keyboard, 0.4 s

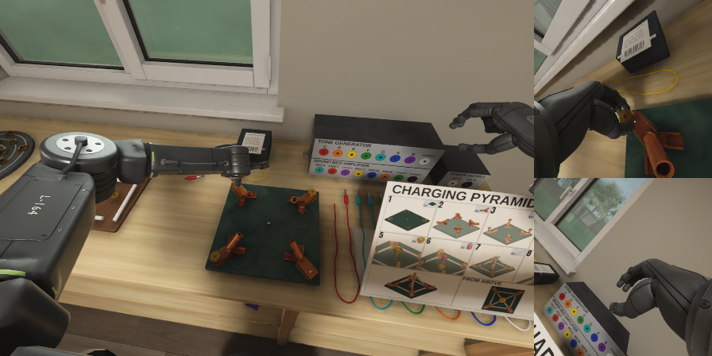R 349 258 334, -19 76 62, -22 -64 73, 28, tips 13 19 105, 20 59 105, 5 60 105, -8 34 55, -18 33 50. L -101 570 499, 0 100 0, 37 0 -93, 18, tips 13 -24 104, 20 -55 105, 5 -53 106, -8 -36 47, -19 -35 43. Base. Head 8 48. Camera 629, 0 74 67, 100 0 0

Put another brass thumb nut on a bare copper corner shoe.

L> f1 w1 x15
